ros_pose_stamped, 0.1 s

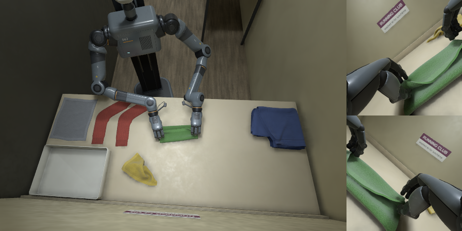R 639 13 42, 41 1 -91, 91 0 41, 26, tips 17 25 124, 25 68 124, 6 68 124, -14 68 121. L 668 227 40, 39 -11 -91, -88 24 -40, 26, tips 17 -26 124, 25 -68 125, 6 -68 124, -14 -68 121. Base. Camera 1009 54 1196, -38 5 -92, 22 97 -4
right_pose: {position: {x: 0.6389, y: 0.0125, z: 0.0415}, orientation: {x: 0.689, y: 0.694, z: 0.151, w: 0.142}}
right_gripper: {position: 0.0264}
right_thumb: {thumb_x: 0.0170, thumb_y: 0.0251, thumb_z: 0.1235}
right_index: {index_x: 0.0254, index_y: 0.0677, index_z: 0.1241}
right_middle: {middle_x: 0.0056, middle_y: 0.0683, middle_z: 0.1244}
right_ring: {ring_x: -0.0145, ring_y: 0.0682, ring_z: 0.1210}
left_pose: {position: {x: 0.6675, y: 0.2266, z: 0.0402}, orientation: {x: -0.594, y: 0.777, z: -0.164, w: 0.125}}
left_gripper: {position: 0.0260}
left_thumb: {thumb_x: 0.0172, thumb_y: -0.0256, thumb_z: 0.1235}
left_index: {index_x: 0.0255, index_y: -0.0684, index_z: 0.1245}
left_middle: {middle_x: 0.0056, middle_y: -0.0677, middle_z: 0.1242}
left_ring: {ring_x: -0.0145, ring_y: -0.0680, ring_z: 0.1210}
base: {forward: 0.0000, left: 0.0000, turn_left: 0.000}

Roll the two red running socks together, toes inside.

right_pose: {position: {x: 0.6362, y: 0.0134, z: 0.0421}, orientation: {x: 0.692, y: 0.697, z: 0.139, w: 0.127}}
right_gripper: {position: 0.0263}
right_thumb: {thumb_x: 0.0169, thumb_y: 0.0249, thumb_z: 0.1237}
right_index: {index_x: 0.0255, index_y: 0.0679, index_z: 0.1242}
right_middle: {middle_x: 0.0056, middle_y: 0.0687, middle_z: 0.1244}
right_ring: {ring_x: -0.0147, ring_y: 0.0683, ring_z: 0.1210}
left_pose: {position: {x: 0.6647, y: 0.2275, z: 0.0403}, orientation: {x: -0.593, y: 0.783, z: -0.150, w: 0.112}}
left_gripper: {position: 0.0265}
left_thumb: {thumb_x: 0.0171, thumb_y: -0.0252, thumb_z: 0.1237}
left_index: {index_x: 0.0253, index_y: -0.0681, index_z: 0.1241}
left_middle: {middle_x: 0.0056, middle_y: -0.0681, middle_z: 0.1242}
left_ring: {ring_x: -0.0149, ring_y: -0.0681, ring_z: 0.1210}
